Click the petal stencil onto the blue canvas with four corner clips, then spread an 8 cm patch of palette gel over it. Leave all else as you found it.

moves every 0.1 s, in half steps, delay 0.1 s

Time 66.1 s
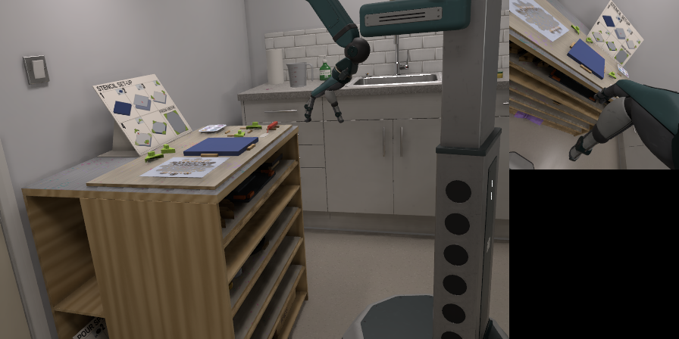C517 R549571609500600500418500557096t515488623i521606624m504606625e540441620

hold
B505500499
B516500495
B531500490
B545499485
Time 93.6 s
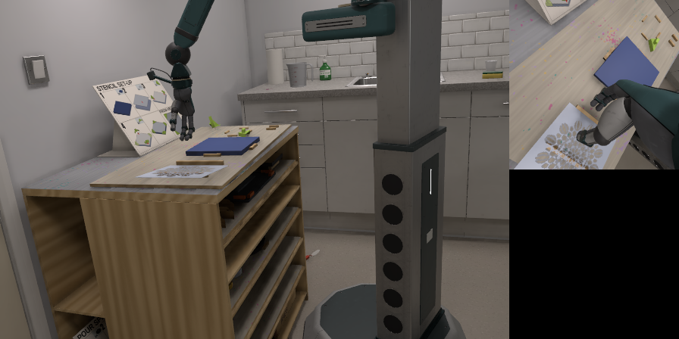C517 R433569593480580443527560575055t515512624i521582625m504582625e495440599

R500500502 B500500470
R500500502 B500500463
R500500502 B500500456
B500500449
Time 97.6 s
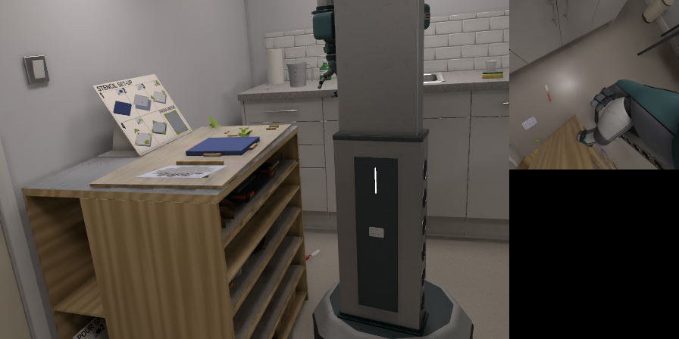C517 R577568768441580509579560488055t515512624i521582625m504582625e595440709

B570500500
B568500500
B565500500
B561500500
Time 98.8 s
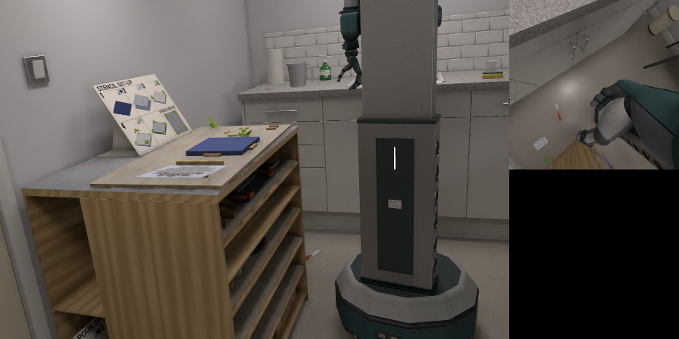C517 R607569821440580509579560488055t515512624i521582625m504582625e625440762

R498500500 B513501532
B519501543
B524501552
R498500500 B527502560
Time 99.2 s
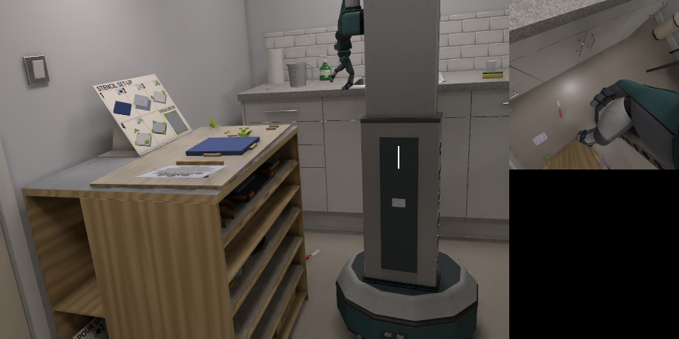C517 R596569822440580504580560495055t515512624i521582625m504582625e619440765

B530502569
R498500498 B534503574
B536503577
B536503579
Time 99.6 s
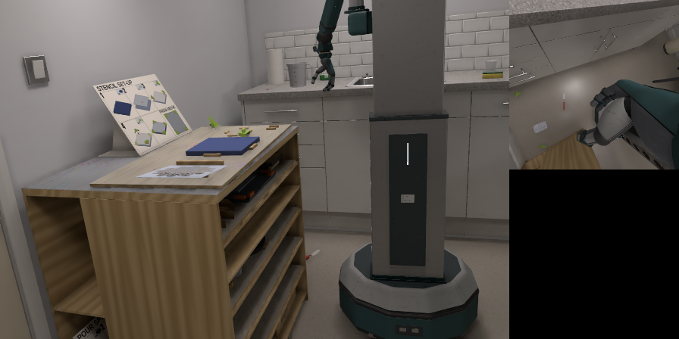C517 R571568823440580492579560511055t515512624i521582625m504582625e605440772

B536503579
B536503578
B534503574
B531502569
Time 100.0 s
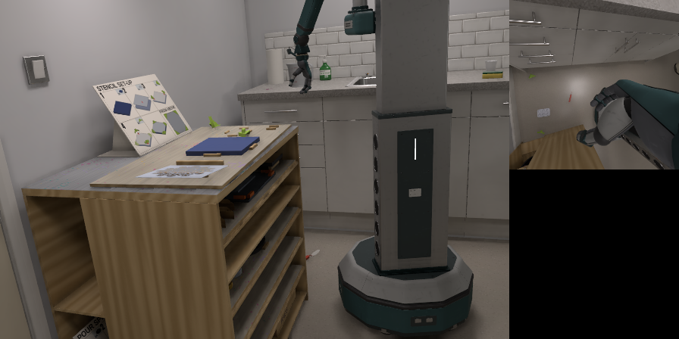C517 R542568819444580478575560529055t515512624i521582625m504582625e587440777

B528502562
B525502555
B520501546
R502500502 B515501533
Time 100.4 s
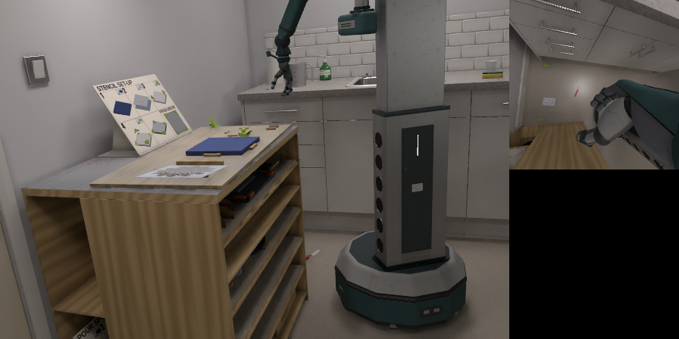C517 R520569811449580468568560542055t515512624i521582625m504582625e572440778

B510501523
B505501512
R502498502
hold
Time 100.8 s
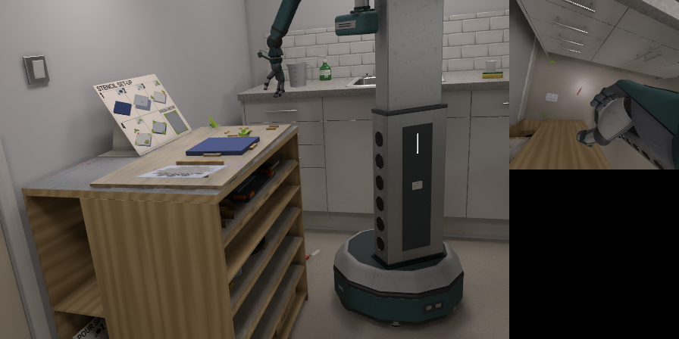C517 R513569807451580465565560547055t515512624i521582625m504582625e567440778

hold
hold
hold
hold
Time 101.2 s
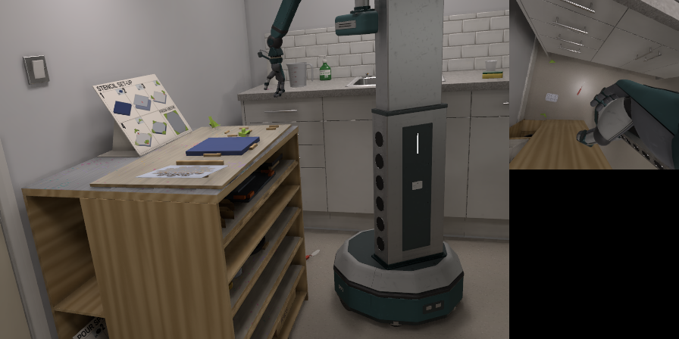C517 R513568807451580465565560547055t515512624i521582625m504582625e567440778

R500500500
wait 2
B500500500
R500504500
R500512500e500512500
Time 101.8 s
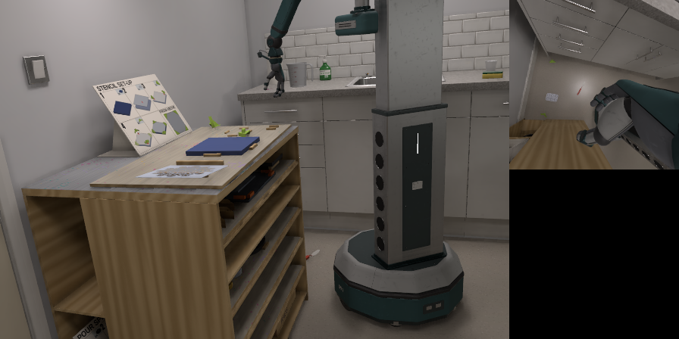C517 R513568807451580465565560547055t515512624i521582625m504582625e567440778

R500518500e500520500
R500524500e502524500
R500530500e500530500
R502538500e500538500
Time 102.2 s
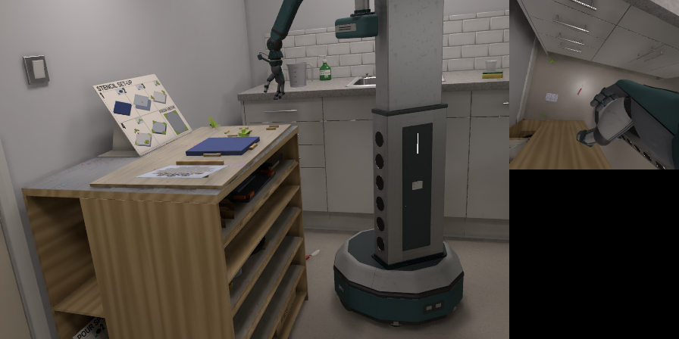C517 R513572807451580465565560547055t515512624i521582625m504582625e567444778

R500542500e500542500
R500548500e500548500
R500554500e498552502
R502548500e498548502
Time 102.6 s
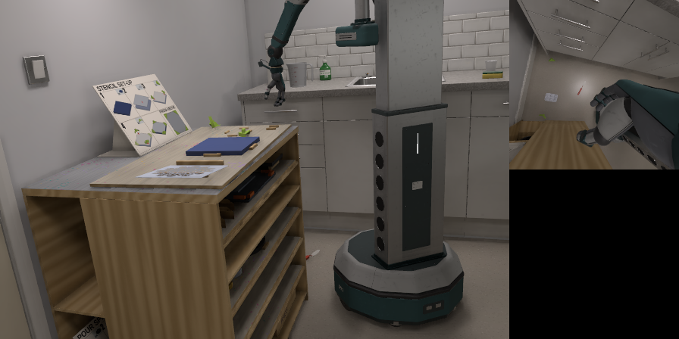C517 R513581807451580465565560547055t515512624i521582625m504582625e567452778

R500540502e500540500
R500538500e500540500
R500540500e500540500
R500538500e500538500
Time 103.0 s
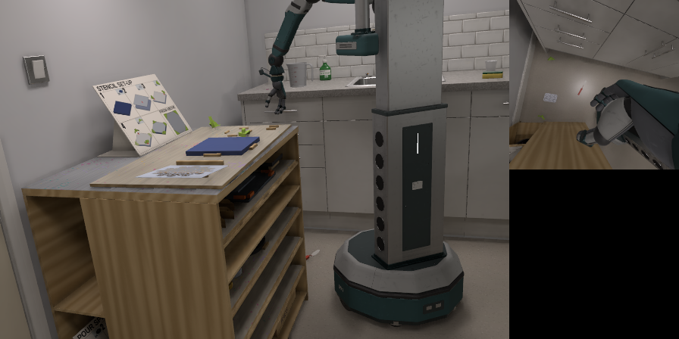C517 R513591807451580465565560547055t515512624i521582625m504582625e567462778

R500536500e500538500
R502540500e500540500
R502542500e500542500
R500542500e500544500
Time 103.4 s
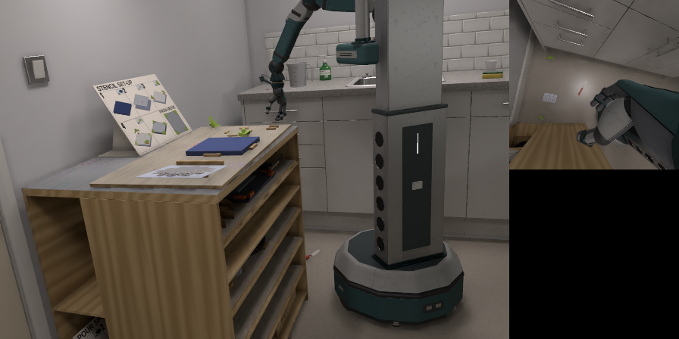C517 R513599807451580465565560547055t515512624i521582625m504582625e567470778

R500544500e500546500
R500546500e500548500
R500548500e500548500
R500544500e500546500
